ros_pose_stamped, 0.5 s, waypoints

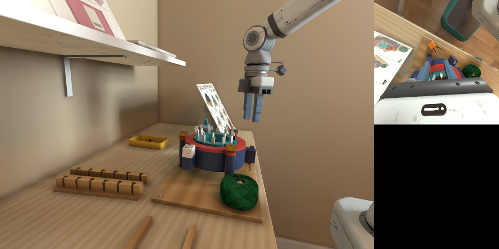R 398 -158 954, 0 1 -100, -63 78 1, 36. Base. Camera 362 482 1060, 36 -91 -22, -93 -37 3
pose: {position: {x: 0.3980, y: -0.1578, z: 0.9545}, orientation: {x: -0.333, y: 0.943, z: 0.006, w: 0.001}}
gripper: {position: 0.0360}
base: {forward: 0.0000, left: 0.0000, turn_left: 0.000}

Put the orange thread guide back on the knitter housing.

pose: {position: {x: 0.3916, y: -0.1846, z: 0.9053}, orientation: {x: -0.549, y: 0.836, z: 0.002, w: 0.001}}
